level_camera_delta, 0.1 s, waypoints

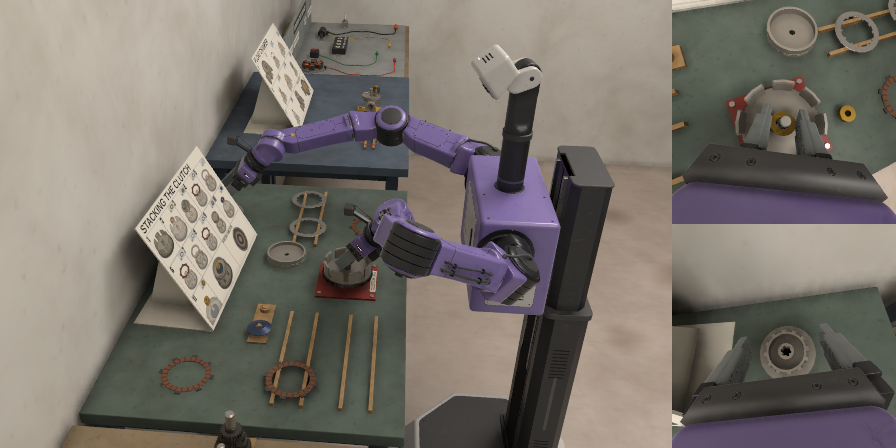R -317 993 1818, -71 71 2, 3 0 100, 94. L 34 999 1475, -52 78 35, 58 1 82, 35. Base. Camera 1065, 0 52 85, 100 -1 0

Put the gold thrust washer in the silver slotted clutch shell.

R499501501501501501500 L501507499500499498489 B501500500
